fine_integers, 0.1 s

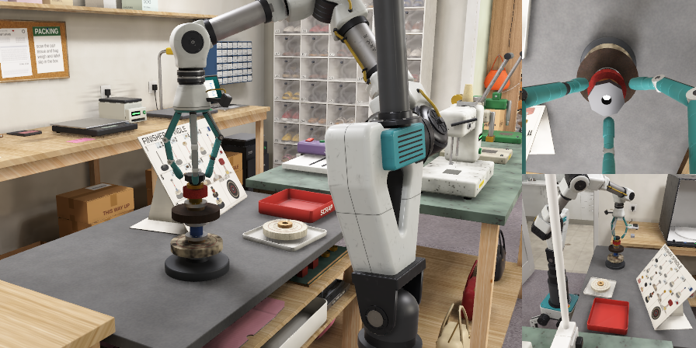R 464 53 226, 0 -1 -100, 23 97 -1, 58, tips 0 -36 200, 31 17 199, -31 17 199. Base. Camera -404 931 519, 60 -77 -23, -79 -61 0
46375,5329,22610,-3667,-31184,106,5795,0,-3557,19967,3070,1740,19920,-3072,1734,19920,0,0,0

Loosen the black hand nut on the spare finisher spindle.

46367,5266,22464,-4653,-31038,76,5823,0,-3552,19971,3103,1752,19925,-3104,1746,19926,-3,-6,0
